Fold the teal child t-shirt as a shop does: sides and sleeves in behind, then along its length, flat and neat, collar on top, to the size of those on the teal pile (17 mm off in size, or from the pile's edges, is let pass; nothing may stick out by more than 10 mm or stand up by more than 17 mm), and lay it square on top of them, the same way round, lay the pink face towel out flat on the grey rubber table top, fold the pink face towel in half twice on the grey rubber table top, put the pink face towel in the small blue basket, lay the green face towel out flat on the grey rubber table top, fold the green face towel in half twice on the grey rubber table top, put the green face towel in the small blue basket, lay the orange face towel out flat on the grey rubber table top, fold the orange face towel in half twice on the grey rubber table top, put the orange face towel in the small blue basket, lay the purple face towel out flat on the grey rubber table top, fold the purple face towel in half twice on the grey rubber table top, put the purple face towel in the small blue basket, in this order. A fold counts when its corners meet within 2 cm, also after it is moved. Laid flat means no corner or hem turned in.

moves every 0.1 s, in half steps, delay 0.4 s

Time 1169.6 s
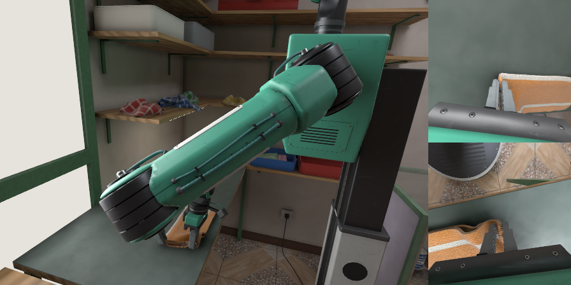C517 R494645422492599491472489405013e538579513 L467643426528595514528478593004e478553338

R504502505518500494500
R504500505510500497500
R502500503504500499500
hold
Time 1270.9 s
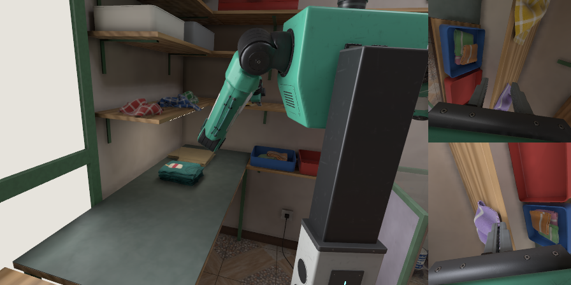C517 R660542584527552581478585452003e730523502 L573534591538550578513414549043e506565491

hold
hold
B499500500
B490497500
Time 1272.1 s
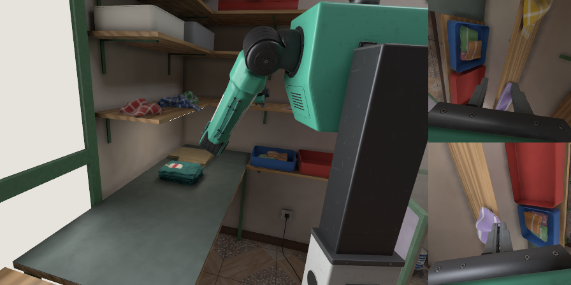C517 R666542572521553582481585450003e739520483 L576534579538550578512414549043e509565476

R498496494
hold
hold
hold
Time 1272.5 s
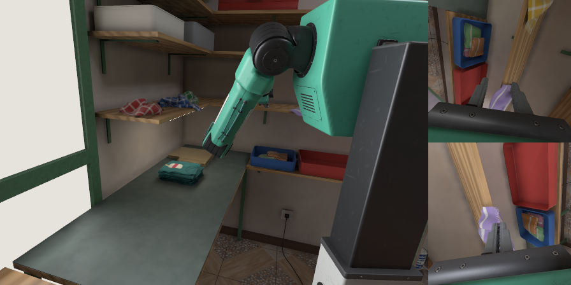C517 R669542564521553582481585450003e740521478 L578534572538550578513414549043e511565471

hold
hold
hold
hold
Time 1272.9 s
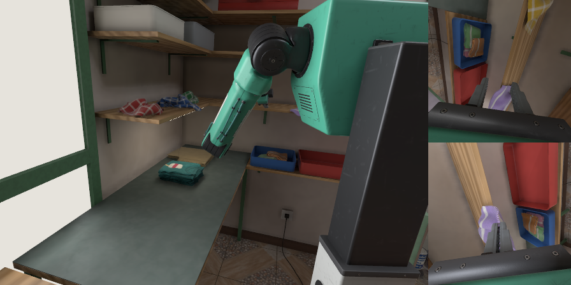C517 R669541563521552582481585451003e741520477 L578533571538550578513414549043e511565471

L520500502501502502500
L542508515501506502500
L561512529501508502500
L573516535501510502500
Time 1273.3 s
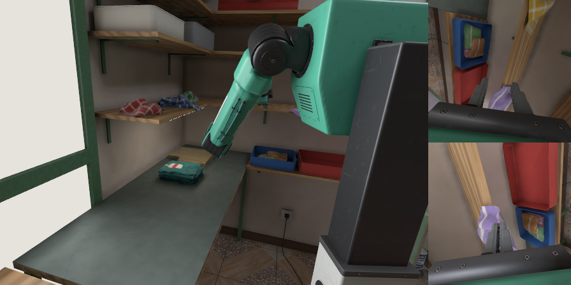C517 R668542564521553582481585450003e740520478 L578534572538550578513414549043e511565471

L574518533502512503500e547490532
L567518531502512503500e545490528
L561514529501510502500e539488528
L555514525501510502503e535486526
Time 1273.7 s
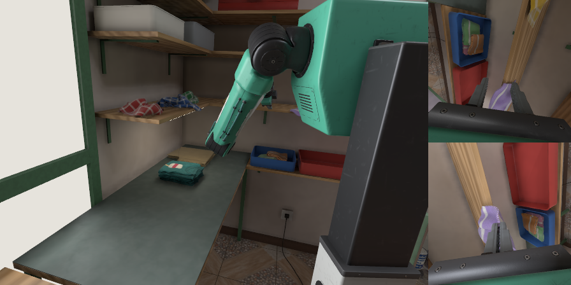C517 R668542563521553582481585451003e740520478 L586536575540550577515414548043e516564475

L552516525501510502500
L550518525501510502500
L544516524500510500500
L539516520502508499500
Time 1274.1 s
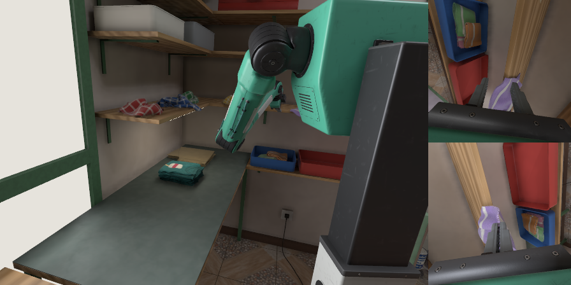C517 R669542563521553582481585451003e740520478 L601540583545550574521414546043e525562482

L527512515503506500500
L516506508501506502500
L507502502
hold
